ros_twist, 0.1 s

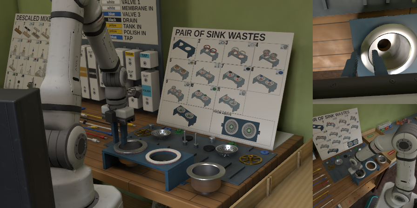R 429 -12 83, 1 0 -100, -40 -92 0, 28. Camera -828 -525 618, 92 27 -29, 27 -96 -5

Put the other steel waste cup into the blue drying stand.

twist: {linear: {x: -0.020, y: -0.050, z: 0.094}, angular: {x: 0.00, y: 0.00, z: 0.00}}
gripper: {position: 0.028}
